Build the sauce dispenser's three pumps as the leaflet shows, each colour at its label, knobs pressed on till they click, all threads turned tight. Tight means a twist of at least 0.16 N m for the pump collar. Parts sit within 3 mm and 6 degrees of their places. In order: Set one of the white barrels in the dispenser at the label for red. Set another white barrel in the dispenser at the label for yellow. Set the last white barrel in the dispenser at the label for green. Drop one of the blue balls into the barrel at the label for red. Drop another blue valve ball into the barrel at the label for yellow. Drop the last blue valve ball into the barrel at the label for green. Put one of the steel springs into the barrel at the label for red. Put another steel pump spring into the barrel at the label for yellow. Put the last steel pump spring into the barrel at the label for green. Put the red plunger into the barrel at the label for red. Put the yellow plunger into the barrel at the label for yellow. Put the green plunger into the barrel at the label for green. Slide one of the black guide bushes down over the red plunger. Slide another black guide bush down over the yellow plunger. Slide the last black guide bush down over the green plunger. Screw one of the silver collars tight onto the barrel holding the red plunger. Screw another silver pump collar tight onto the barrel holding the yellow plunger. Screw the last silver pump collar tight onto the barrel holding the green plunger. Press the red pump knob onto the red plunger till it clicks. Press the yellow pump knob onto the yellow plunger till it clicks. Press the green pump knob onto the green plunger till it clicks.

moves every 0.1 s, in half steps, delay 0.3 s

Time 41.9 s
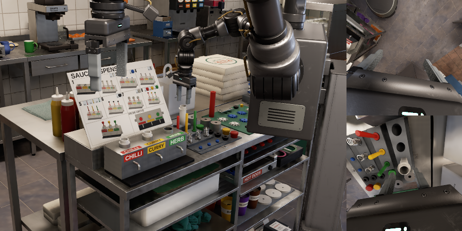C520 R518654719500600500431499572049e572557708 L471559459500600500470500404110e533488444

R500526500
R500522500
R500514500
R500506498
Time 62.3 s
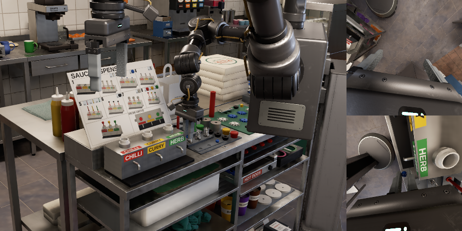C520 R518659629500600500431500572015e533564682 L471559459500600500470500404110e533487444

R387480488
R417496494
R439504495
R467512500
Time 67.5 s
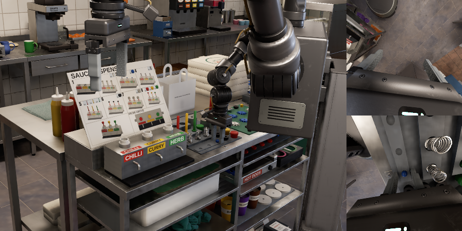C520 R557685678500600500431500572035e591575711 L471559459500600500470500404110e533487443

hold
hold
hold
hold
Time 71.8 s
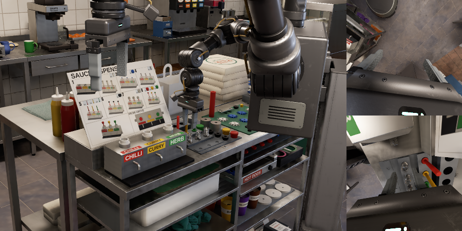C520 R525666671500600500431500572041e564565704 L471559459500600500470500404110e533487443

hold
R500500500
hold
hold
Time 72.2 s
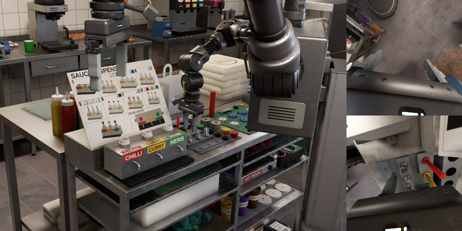C520 R525670672500600500431500572041e565568705 L471559459500600500470500404110e533487443

R500512500
R500522498
R502530499
R502528500
R502524500
R500516500
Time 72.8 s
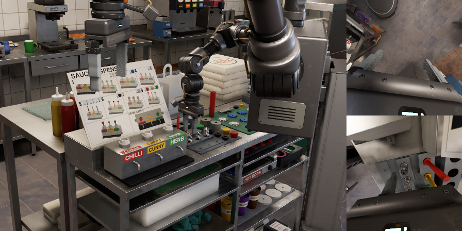C520 R525672672500600500431500572041e564569704 L471559459500600500470500404110e533487443

R500510500
hold
hold
R500498500500500500479
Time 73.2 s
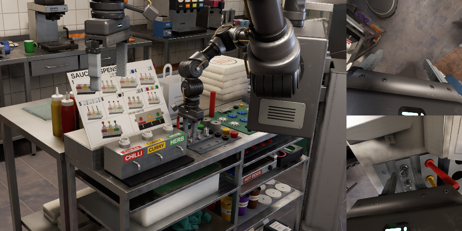C520 R525677672500600500431500572041e564572704 L471559459500600500470500404110e533487443

hold
hold
hold
hold
hold
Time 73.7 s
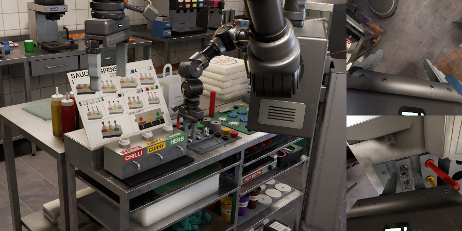C520 R525677672500600500431500572031e564572704 L471559459500600500470500404110e533487443

R500484500500500500497
R500462500
R498426500
R499398496e516438512
R487378484e501426504
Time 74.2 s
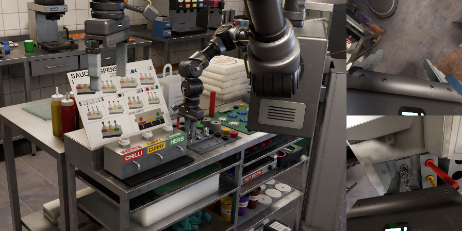C520 R525675672500600500431500572022e564572704 L471559459500600500470500404110e533487443

R475378469e480428491
R450396446e447430474
R428420426e415432452
R412448408e391448431
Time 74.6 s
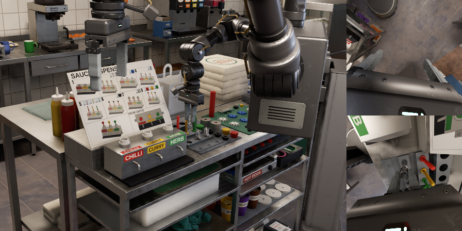C520 R524655670499600500431499572022e566562705 L471559460500600500471500404110e533487443

R406470400e388468420
R404484397e392484413
R406488400e401492409
R408484398e408478398
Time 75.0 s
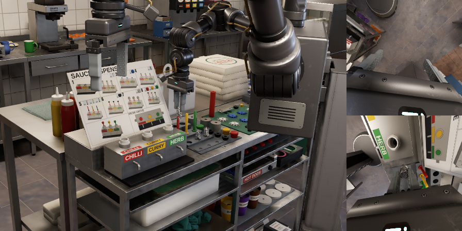C520 R510641656500600500431500572022e552549697 L471559459500600500471500404110e533487443

R408484400e418470393
R406482400500500502500
R404482397
R406484398
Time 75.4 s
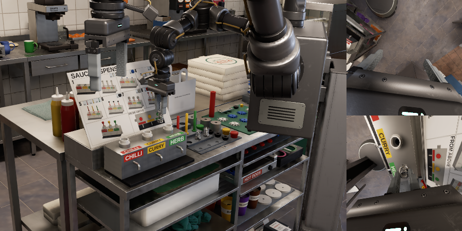C520 R491638636501600500431500572022e531546679 L471559460500600500470500404110e533487443

R412486406
R430490425
R448492444
R467494467
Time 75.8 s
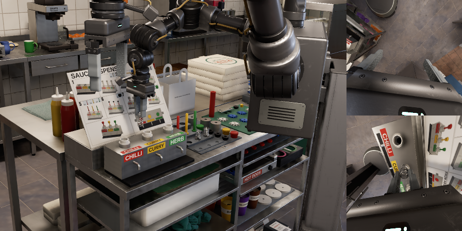C520 R473635616500600500431500572022e518543656 L471559459500600500470500404110e533487443

R478496480
R489498493
hold
hold
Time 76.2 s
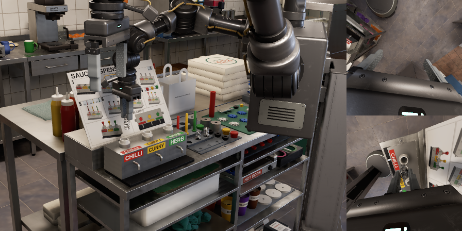C520 R463634606500600500431500572022e512544639 L471559459500600500470500404110e533487443

hold
hold
hold
hold
R500510500
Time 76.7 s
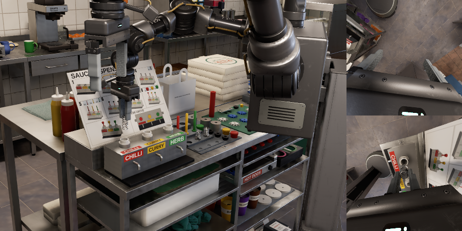C520 R462634605500600500431500572022e511545637 L471559459500600500470500404110e533487443

R499524498
R497538497
R497542497
R498540500
R500534500
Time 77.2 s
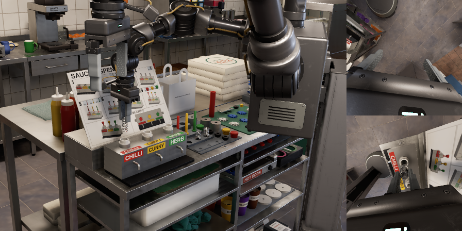C520 R462636605500600500431500572022e511546637 L471559459500600500470500404110e533487443

R500526500
R502516500
R502508500
hold
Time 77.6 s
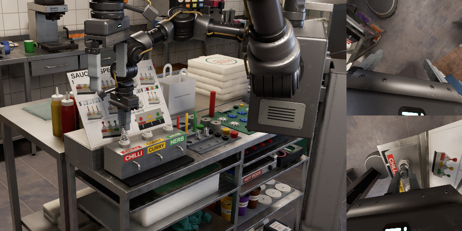C520 R461644605500600500431500572022e510551636 L471559459500600500470500404110e533487443

R500500500
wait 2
R500512500
R500522500
R500530500
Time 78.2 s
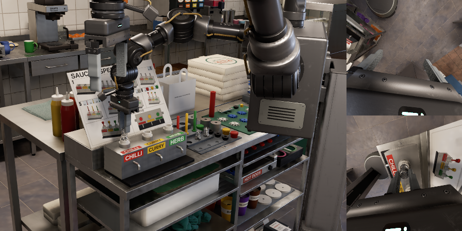C520 R462645605500600500431500572022e510553636 L471559459500600500470500404110e533487443

R500528500
R500524500
R500516500
R500508500
